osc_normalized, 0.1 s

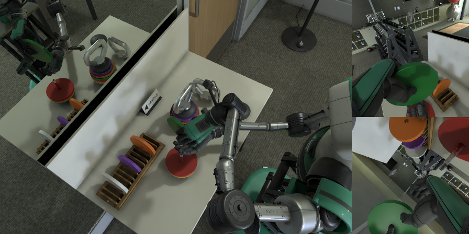R 524 185 254, 25 57 78, 33 71 -62, 49, tips 15 15 124, 21 79 125, 4 79 125, -13 80 122, -27 81 110. L 516 195 342, 49 4 -87, -22 -96 -16, 5, tips 15 -38 123, 20 -58 125, 4 -57 124, -12 -56 121, -28 -57 109. Base. Camera 264 560 1240, 29 -39 -87, -84 -55 -4

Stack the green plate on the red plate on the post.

[0.000, 0.000, 0.000, 0.000, 0.000, 0.000, -0.02, 0.000, 0.000, 0.000, 0.000, 0.000, 0.000, 0.000, 0.000, 0.000, 0.000, 0.000, 0.000, 0.000, 0.000, 0.000, 0.000, 0.000, 0.000, 0.000, 0.000, 0.000, 1.00, 0.008, 0.000, 0.000, 0.000, 0.000, 0.000, 0.000, 0.000, 0.000, 0.000, 0.000, 0.000, -0.006, -0.003, 0.001, 0.000, 0.000, 0.000]
